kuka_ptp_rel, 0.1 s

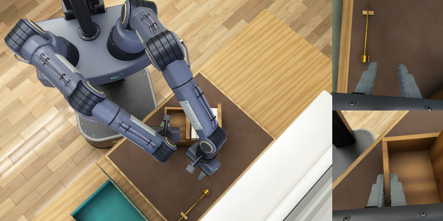R joints -32 94 7 39 8 83 52, 397 214 46, -62 17 -77, 27 96 0, 8. L joints -9 54 -38 74 38 47 81, 624 275 135, 26 -22 -94, -86 -50 -12, 34. Torso joints 539. Base. Camera 793 122 1369, -32 8 -94, 24 97 0

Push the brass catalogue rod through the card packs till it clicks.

R: GRIP(0.0)
L: PTP_REL {A1 1.80, A2 2.49, A3 0.57, A4 -3.20, A5 0.39, A6 0.38, A7 -0.02}
